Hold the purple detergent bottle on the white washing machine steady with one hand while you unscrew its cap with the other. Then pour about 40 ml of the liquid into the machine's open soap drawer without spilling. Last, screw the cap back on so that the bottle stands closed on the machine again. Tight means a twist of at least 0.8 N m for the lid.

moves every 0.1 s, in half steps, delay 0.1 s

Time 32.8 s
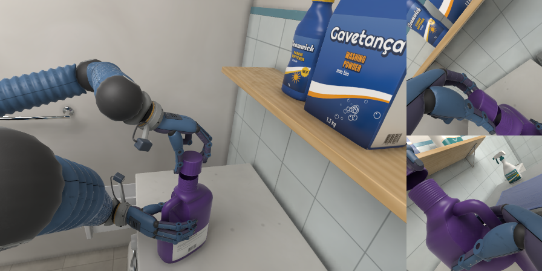C528 R494634376585510551552500414084t514503646i523600643m507603643r490604638e452542289 L496588372522597513414525455056t515492645i524421643m505421643r490464557e404564461

R486462514502498501500 L497458497
R476450529507492505500t506551497m501478497 L497474497
R462454543515482512500 L494484498
R449468553521478517500t511550497i496459495m501477497
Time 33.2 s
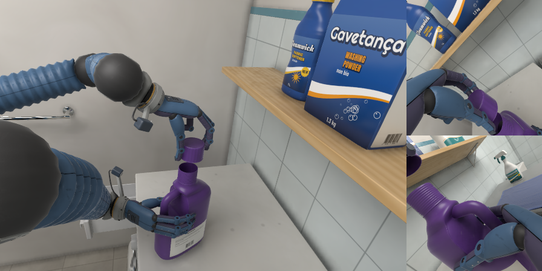C528 R492629379584511554554503416083t509504646i523600643m506604643r489605638e450539288 L497580372522597513414525456056t515492645i524421643m505421643r490464557e404560460

R440476561524480520500e503506493 L497496497
R432482566526486521500e505516508
R424484569524492522500t510550497r501488501e505526526 L499498497
R419484572522496521500e505532536
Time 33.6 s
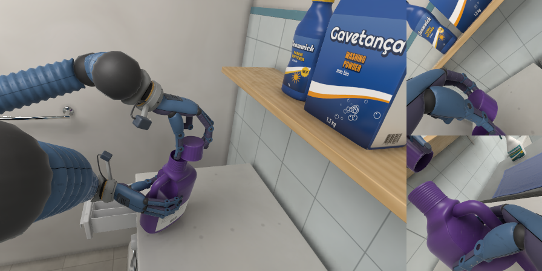C528 R479625393574512566562525426083t512504646i522600643m505603643r489604638e451539287 L496579372522597513414525455056t515492645i524421643m505421643r490464557e404559460

R417482571523500519500e500532549 Lt503451497m500531489
R415484570521502519500e498532555
R416486568520502521500e497538557
R415494566520500521500e498542555
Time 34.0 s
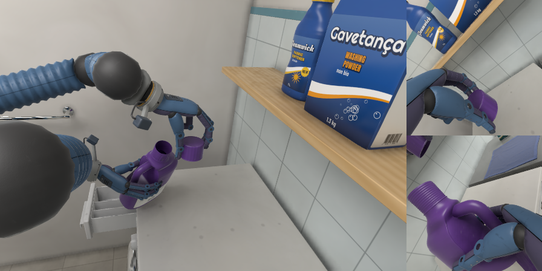C528 R462623408572512568557544431083t513504646i522600643m505603643r489604638e451545297 L496579372522597513414525456055t515491646i524421643m505421644r490464557e404560460

R415500564520498521500t510551497i497458495e500548551
R414508561519496522500e498550551
R415512559520492521500e506578541
R414520557520488521500e520636525 Lt502452496
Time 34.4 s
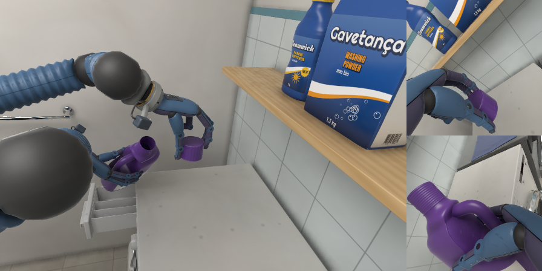C528 R444624423570514570550561438084t513503646i522601643m505604642r489605638e449553310 L496579372522597513414525455055t515491646i524421643m505421644r490464557e404560460

R415530553519486522500e522678515
R419532550518486520500e508684518
R419532550518486520500e493656523
R416530551520486521500e482618530
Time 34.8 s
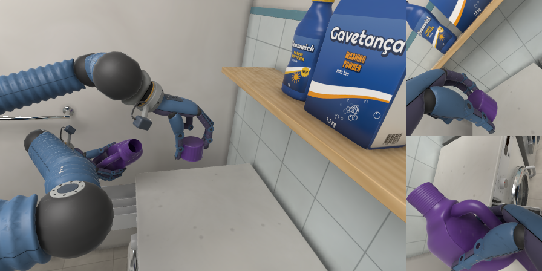C528 R426631436562515577545574450084t514503646i523601643m506604642r489605638e452585316 L496580372522597513414525455055t514490646i524421643m505421644r490464557e404560460

R413534552520486521500e473622530
R417536548519488522500t510550497r500487501e471616525
R424534542520490525500e472590523
R431532535520494525500
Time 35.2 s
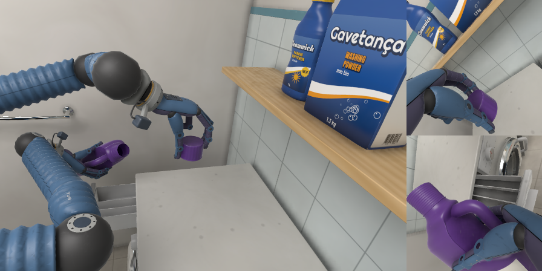C528 R408640448553513584538585463083t514504647i523601643m506604642r490605638e447609324 L496579372522597513414525455055t513490646i524421643m505421644r490464557e404559460

R432536532520496527500t510550496
R441530526518498526500
R450522517513498522500
R469512509509498514500
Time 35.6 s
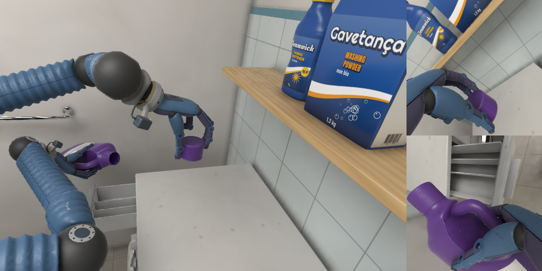C528 R394648456549510587524594475083t516505647i523601643m506604642r490605638e440623329 L496579372522597513414525455055t513490646i524421643m505421644r490464557e404560459

Lt504451496m501530489
hold
Rt506549496
R499492497502500505500
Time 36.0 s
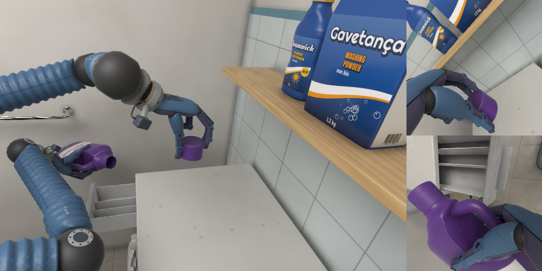C528 R391650458548510587519596478083t517505647i523601643m506604642r490605638e438627330 L496579372522597513414525455054t514490646i524421643m506421644r490464557e404560459

hold
R497494497504500506500
hold
hold
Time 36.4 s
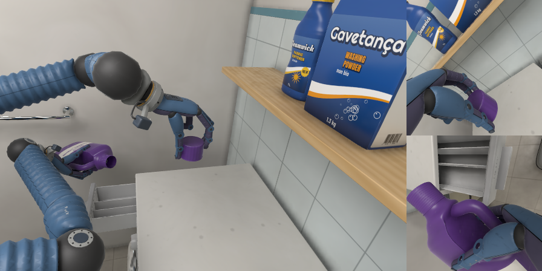C528 R390650458548510587518596479082t516505647i523601643m506604642r490605638e438627330 L496579372522597513414525455054t514490647i525421643m506421644r490464557e404560459

R499492497 Lt505451495
R499490497503500508500
R498488493506500511500
R497484490509500516500
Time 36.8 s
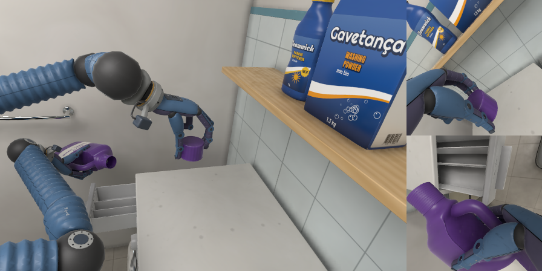C528 R391650458548510587517596479082t516505647i523601643m506604642r490605638e439628329 L496579372522597513414525455055t514490646i525421643m506421644r490464557e404560459

R498482489510500519500
R501482487511500517500
R500484489509500514500t505549496
R498484493508500512500
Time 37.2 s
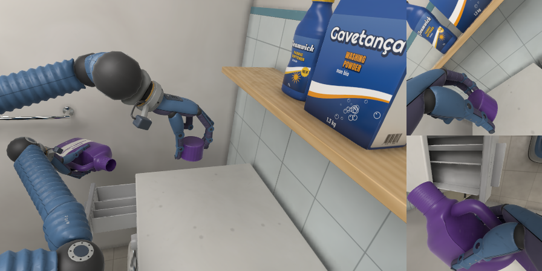C528 R391648456547510588507598484082t517505647i523601643m506604642r490605638e439632325 L496579372522597513414525455055t514491646i525421643m506421644r490464557e404560459

R500488496505500508500
R499490497504500506500t502555494i498462496m500479498r500492500
hold
hold
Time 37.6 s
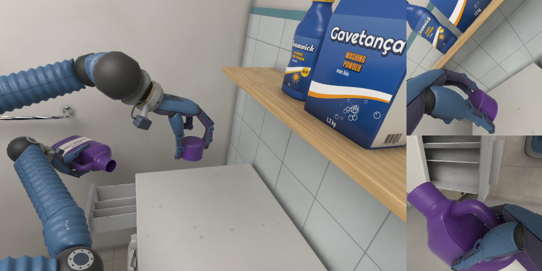C528 R391647455546510588503599487082t515505647i523601643m506604642r490605638e440633323 L496579372522597513414525455055t514491646i525421643m506421644r490464557e404560459

hold
Rt507553495
hold
R497492497
